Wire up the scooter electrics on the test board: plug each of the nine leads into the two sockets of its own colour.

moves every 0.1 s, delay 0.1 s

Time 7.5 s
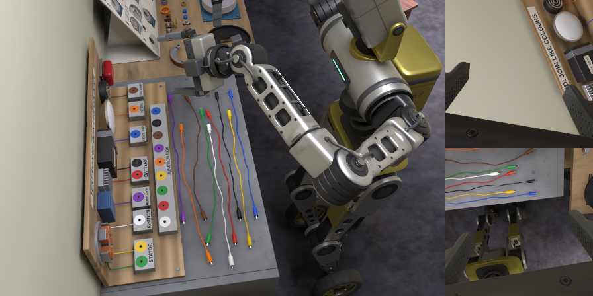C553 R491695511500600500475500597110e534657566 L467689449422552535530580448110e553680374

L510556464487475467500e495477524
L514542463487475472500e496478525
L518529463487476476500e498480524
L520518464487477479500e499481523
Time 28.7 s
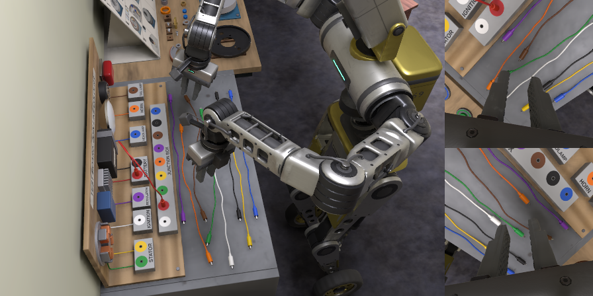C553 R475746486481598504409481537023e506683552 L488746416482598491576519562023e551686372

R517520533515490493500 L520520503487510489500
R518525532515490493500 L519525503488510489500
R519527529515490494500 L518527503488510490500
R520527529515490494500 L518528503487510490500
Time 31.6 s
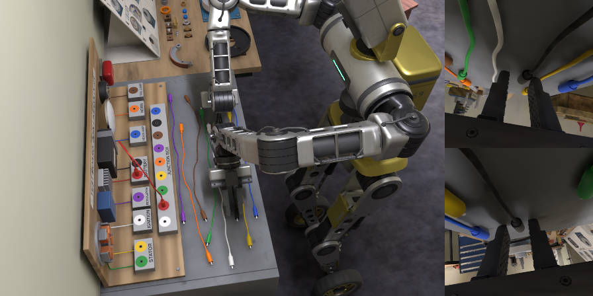C553 R492787523490567574401500487023e498702536 L506787412512567427599500516023e528704405

R500502500 L500502500
L500501500
L500501500500500499500
R500501500499500500477 L500501500500500499477
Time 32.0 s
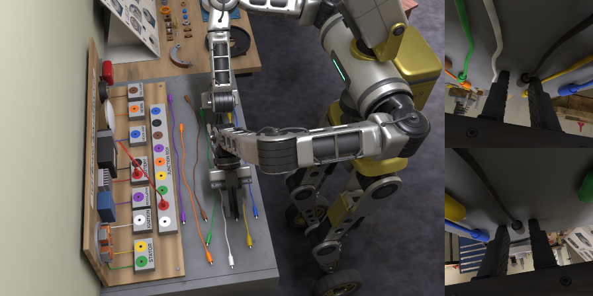C553 R492788523490567574401500487023e498703536 L506788412512567427599500516023e528705405

hold
R500501500500500500500 L501501500500500500500
hold
L500500500
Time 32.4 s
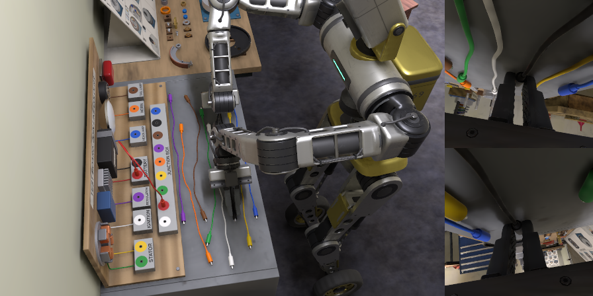C553 R492788523490567574401500487009e498703536 L506788412512567427599500516010e528705405

R500497499498501501500 L500496501502499501500
R500491498495502502500 L500491501504498503500
R499483498492504503500 L499484502507496506500
R499478498489506504500 L498479504509494508500
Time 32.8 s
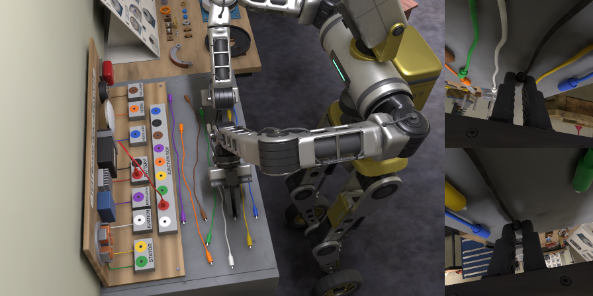C553 R492785522490570570401497489009e499701538 L506785412511570430598502518010e528703403

R498478497486508506500 L497478504511492509500
R496480497485509506500 L496480504513491510500
R494483496485509506500 L494482504513491510500
R491484496485508507500 L491484504513492510500
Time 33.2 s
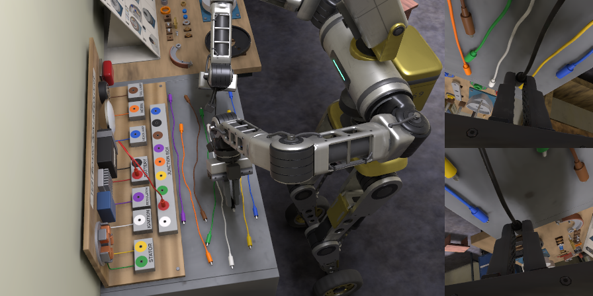C553 R491776521491583555401488503009e502694551 L504776414507583445594513531010e533695393

R489486496485508507500 L488486505513492510500e512489483
R487488495485509506500 L486488506513491511500
R486489495485509506500e513496523 L486489506513491511500
R485489495484508507500e514497523 L486488506513492510500
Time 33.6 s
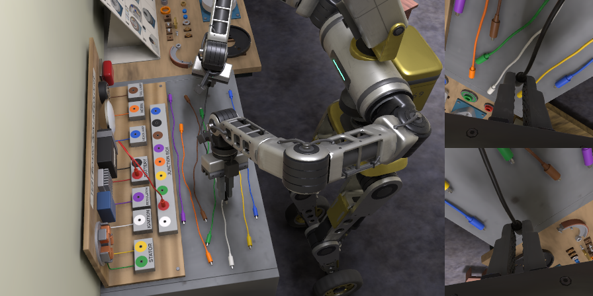C553 R486770519489593536404481520009e508691563 L499770417499593463586520547010e539691385

R486488495484508507500 L486488506513492510500
R486488495485509506500 L485489507513491510500
R485490494485509505500 L485490507514491510500
R485491494484510505500 L485491507514490509500
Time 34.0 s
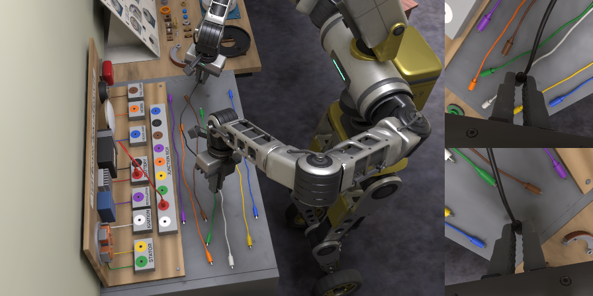C553 R480765517483597514410479537009e514691572 L492765420488597481576521562010e544690379

R485491493484510504500 L485491508514490508500
R485492493485510503500 L484492509514490507500
R485492492485510503500 L483492509514490507500
R485492492484510503500 L484492509514490507500
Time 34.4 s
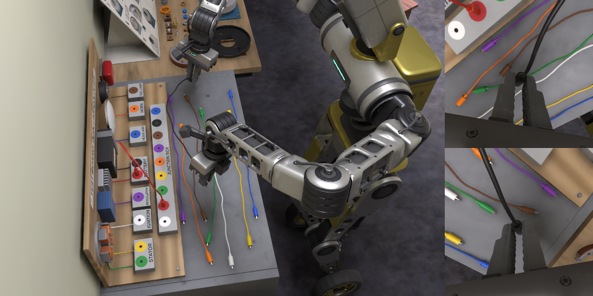C553 R473761513478597494418485555009e518694579 L485761423477597500563515577010e547692374

R485492492484510503500 L484493510514490507500e504503495
R484494490485510502500 L482494513514490506500
R484498484486510501500 L479497516513490505500
R484501478488510501500e492500492 L475501519511491505500
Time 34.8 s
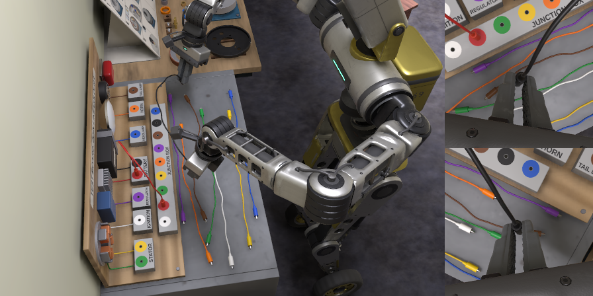C553 R466758509472593475428497570009e520697582 L477758428467593516549503587010e548694372

R483504472491508501500e486499485 L468504524509492504500
R483507468492506501500e482499479 L463507527507493503500
R483509470493505502500 L462510527505495504500
R484510475495504504500 L462510524504496505500
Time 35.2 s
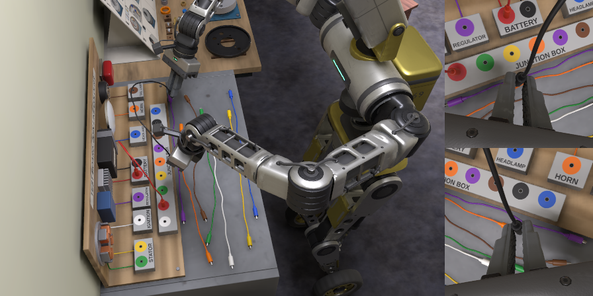C553 R459760496468588466437507577009e515697576 L463760439460589523538494592010e541699379

R485512484496503505500 L463511519503497506500
R485513492496502507500 L465512515501498508500
R485515496497501508500 L467514513501499509500
R487515497498501508500 L469515511500499509500e490513524
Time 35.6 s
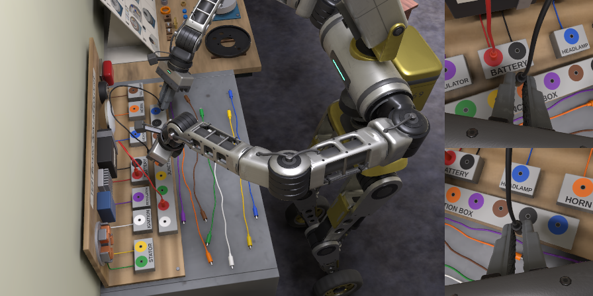C553 R452766490459583462439506579010e510700571 L447765447450583524535493594010e533706391

R490516497498501508500 L476517508499499509500
R493517498498501508500 L483517506499500509500
R497513498498500507500e499507500 L490515503499500507500
R499508498499500505500 L495510502499500505500
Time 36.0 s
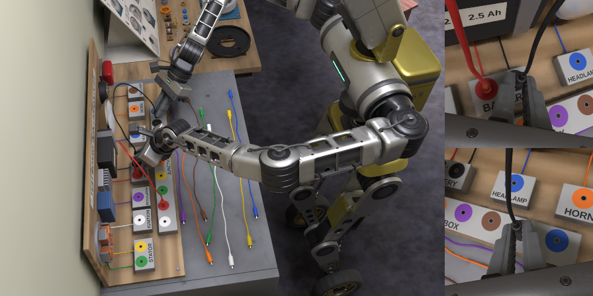C553 R448773489449576460440502580010e509705569 L437773451440576524534498594010e529712400

R500504500
L500501500
L500500500
hold
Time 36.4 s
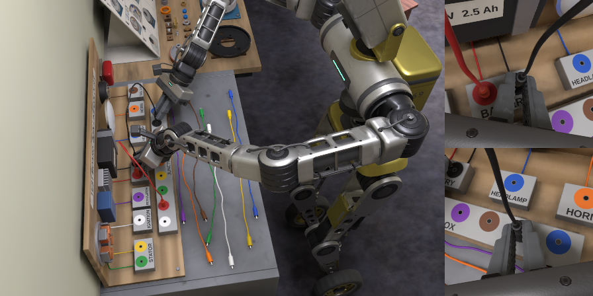C553 R448775489447574460440500580010e509706569 L436775451437574523534500594010e529713401

R499500500
hold
hold
hold
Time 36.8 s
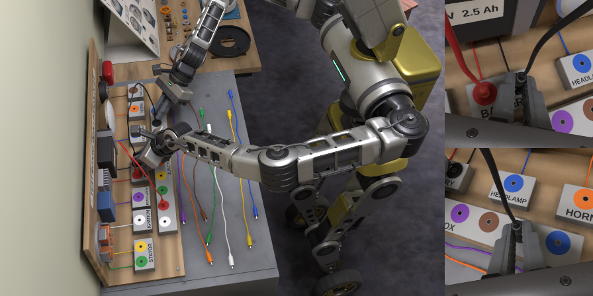C553 R447775489447574460440500580010e509706569 L436775451437575523534500594010e529713401

hold
hold
hold
R500503499 L500503499
